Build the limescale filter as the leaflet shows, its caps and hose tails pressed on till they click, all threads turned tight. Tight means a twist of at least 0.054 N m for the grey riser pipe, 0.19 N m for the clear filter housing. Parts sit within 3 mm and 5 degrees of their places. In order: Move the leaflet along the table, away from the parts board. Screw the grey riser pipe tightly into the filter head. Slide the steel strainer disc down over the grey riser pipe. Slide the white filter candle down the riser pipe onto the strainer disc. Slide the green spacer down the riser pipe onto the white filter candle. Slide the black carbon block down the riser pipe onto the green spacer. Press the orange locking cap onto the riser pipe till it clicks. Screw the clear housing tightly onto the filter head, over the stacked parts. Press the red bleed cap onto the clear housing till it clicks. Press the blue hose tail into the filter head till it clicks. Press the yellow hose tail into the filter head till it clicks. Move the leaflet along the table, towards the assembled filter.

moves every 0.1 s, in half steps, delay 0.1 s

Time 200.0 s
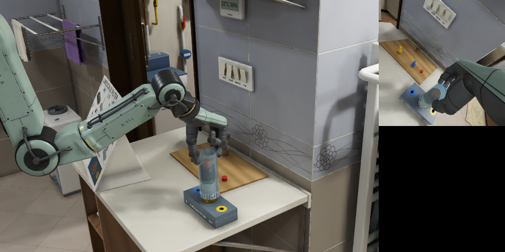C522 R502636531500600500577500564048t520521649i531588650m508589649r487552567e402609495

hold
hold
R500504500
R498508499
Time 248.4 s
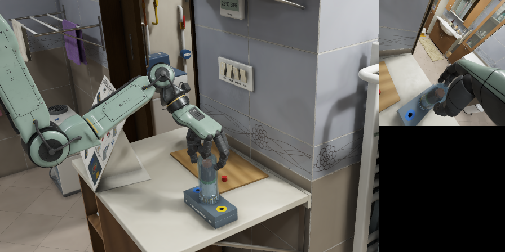C522 R503641532501600500582500443060t514515648i531594650m508594650r486551569e404608503

Rt504501501i499502500r500499507
Rr500499506
R500498500500496500500t501502500r500499504
R500490500500470500500r500499502
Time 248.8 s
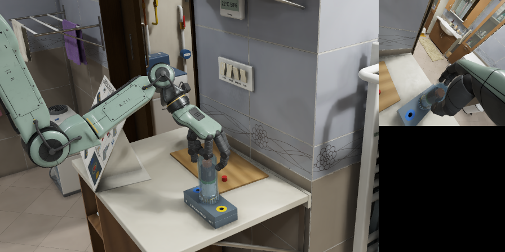C522 R503641532501600500582500443063t519514649i531597650m508597650r486549577e404608503

R500480500500444500500
R498476499500432500500r500500501
R498474499500432500500
R498474499500432500500
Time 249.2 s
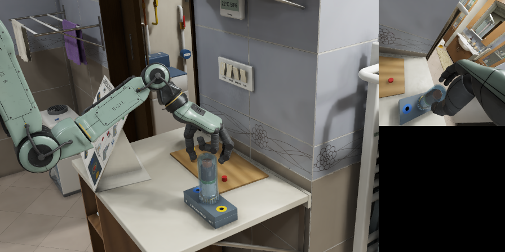C522 R503637532500600500598500482062t519515649i530597650m508597650r486548579e400609499

R500474500500432500500
R501476498500434500500
R501476498502434501500
R501478498502440501500
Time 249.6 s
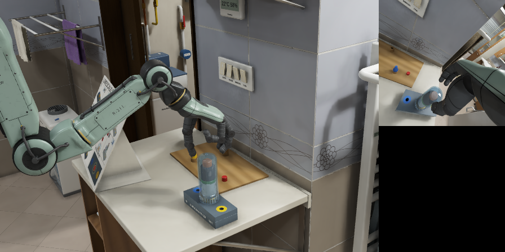C522 R503631532500600500595500532062t519515649i530597650m508597650r486549580e399609496

R500486500500464500500
R500496500500488500500
hold
hold
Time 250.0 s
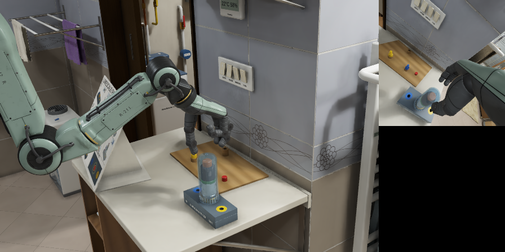C522 R503629532500600500585500553062t519515649i530597650m508597650r486549580e403609496

hold
R502502504m501499500
R510504528t500504500i500496500m501496500
R520508554t500507500i500493500m500493500
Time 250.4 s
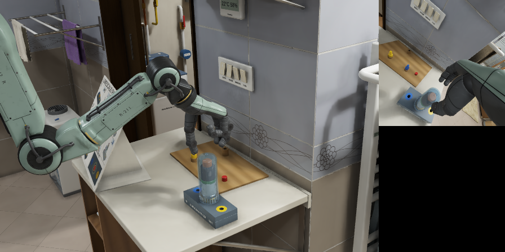C522 R503629533500600500585500553062t519516649i530597650m508597650r486549580e404609496

R528512578500502500500t500510500i500490500m500490500
R535516592t500511500i500489500m500489500
R535522595t500501500i500499500m500499500
R533530591501502498500t500507499i500496500m500496499r500500498
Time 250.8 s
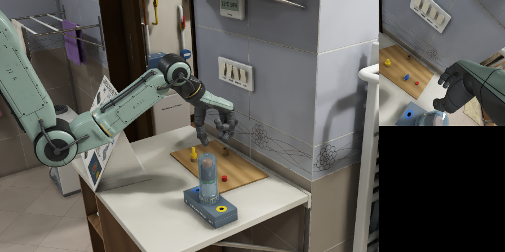C522 R510632550500600500585500552039t520527649i530585650m508585650r486549580e411607501

R530546582t500501500i500497500m500497500r500499500
R524564569501502498500t500504500i500495500m500495500
R517580550t500503499i500497499m500498499r500500501
R511590531503502499500t501512498i500494499m500495499r500501497
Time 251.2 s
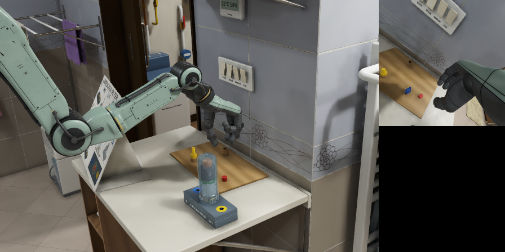C522 R516644567500600499586501551034t520529649i530582650m508582650r486548579e417604508

R506594516t500501500i500499500m500499500r500501500
R502592504501502498500t500504500i500498500m500497500r500500499
R499580497t499495501i500503501m500502501r500500502
R498562496i500502500
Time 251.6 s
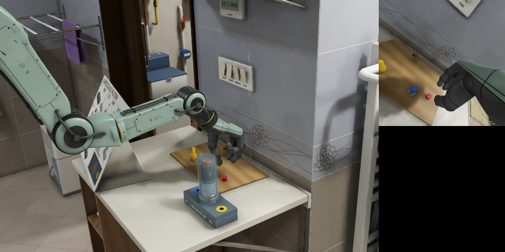C522 R517664570499600500587501550025t520535648i530579650m508579649r486549578e418603510

R498534499
Rm500501500
hold
R499500497
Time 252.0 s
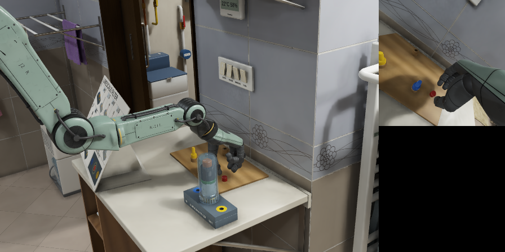C522 R517670570500600500587500550031t519531649i531581650m508581650r486549580e418603510

hold
hold
hold
R496520507
R492538512
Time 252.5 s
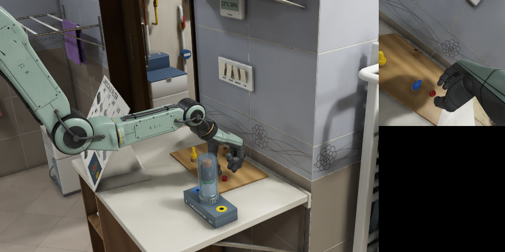C522 R517670570500600500587500550031t519531649i531581650m508581650r486549580e418603510

R494536508
R498524503
R500512500
R500504500
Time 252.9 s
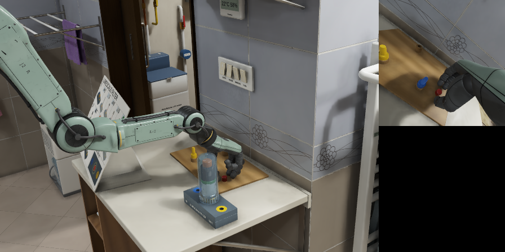C522 R516677572500600500587500550031t519531649i531581650m508581650r486549580e419603511

hold
hold
Rt500502500i500499500m500498500
Rt500505500i500496500m500495500
Rm500495500
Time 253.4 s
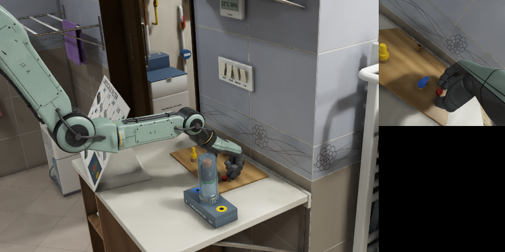C522 R516677572500600500587500550031t519531649i531581650m508581650r486549580e419603511

Rt500505500i500496500m500495500
Rt500504500i500496500m500495500
Rt500504500i500496500m500495500
Rt500504500i500496500m500495500
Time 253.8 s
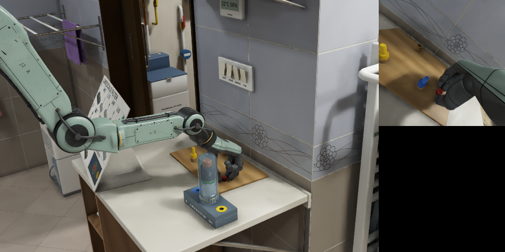C522 R516677572500600500587500550019t519537649i531576650m508574650r486549580e419603511

Rt500505500i500496500m500495500
Rt500505500i500496500m500495500
Rt500501500i500496500m500497500
Rt500503499i500499500m500498499
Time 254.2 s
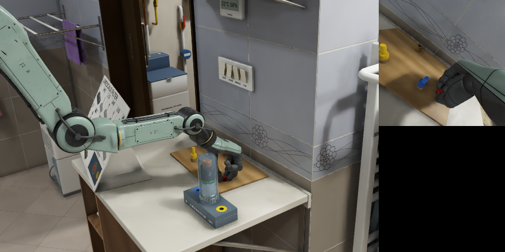C522 R516677572500600500587500550011t519540649i531571650m508569651r486549580e419603511

Rt500507498i500499499m500497498r500500499
Rt501512497i499497499m499496498r500500496
Rt501512496i499496498m499495497
Rt501512497i499495499m499494498r500500496
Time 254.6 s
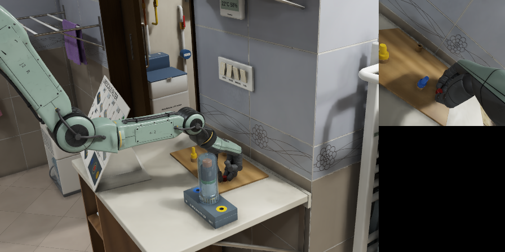C522 R516677572500600500587500550010t519541649i531571650m508568650r486549578e419603511

Rt501510497i499494498r500500497
Rm500495498r500500497
Rr500501497
hold
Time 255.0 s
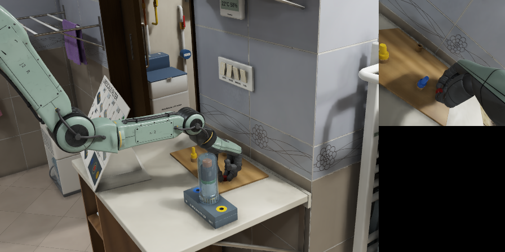C522 R516677572500600500587500550008t520542649i531571650m508567650r486549574e419603511

R500498500r500501497
R500490500
R500478500r500501497
R500462500
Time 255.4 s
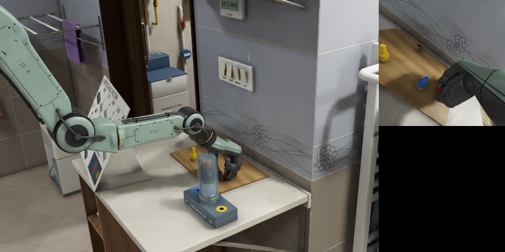C522 R516676572500600500587500550008t520542649i531571650m508567650r486550570e419603511

R499444497
R497424493r500501499
R496412485
R492410473
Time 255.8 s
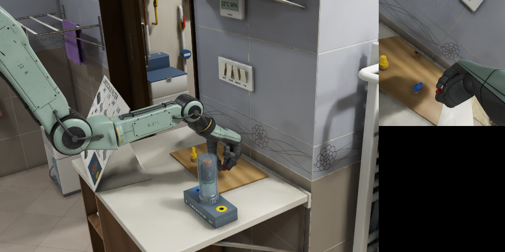C522 R516664571500600500587500550008t520542649i531571650m508567650r486551568e417604509

R488414463
R484422451
R481428442
R478438432
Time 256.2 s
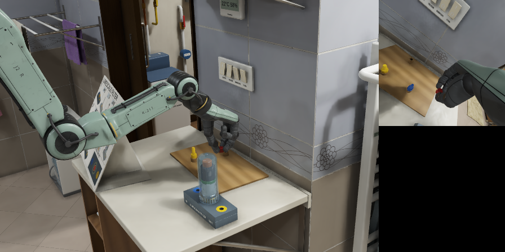C522 R513646563501600501587499549008t520542649i531571650m508567650r486552568e413606506

R475442426
R474448423
R475450421
R475458421
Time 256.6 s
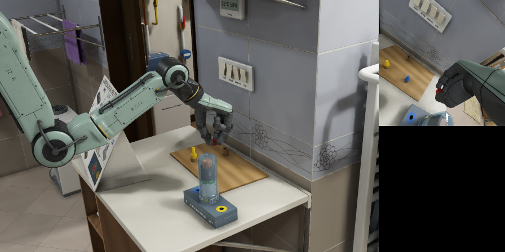C522 R508634550501600501587499550008t520542649i531571650m508567650r486552568e408607501

R475468426
R482498447
R492526473
R497526491
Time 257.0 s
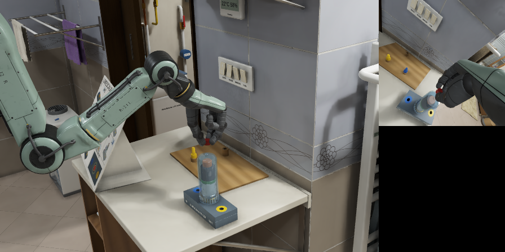C522 R503626534501600501587499550008t520542649i531571650m508567650r486552568e404609496

R501510498
hold
hold
hold
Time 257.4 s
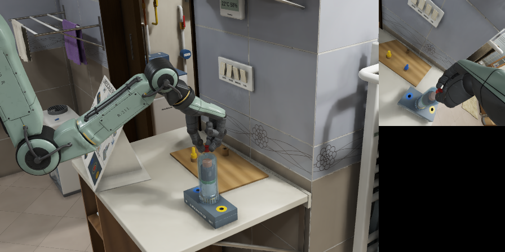C522 R502630532500600500587500550008t520542649i531571650m508567650r486552568e402609496

hold
hold
R500506500
R498512499t500510497i499494498m500497499
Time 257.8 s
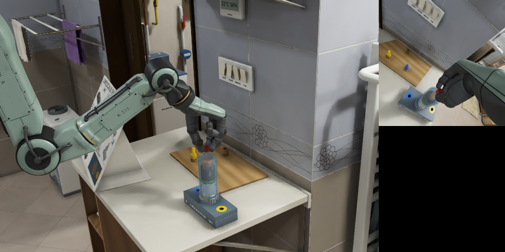C522 R502630532500600500587500550008t520542649i531571650m508567650r486552568e402609496

R498514499
R498510499
R500506500
hold
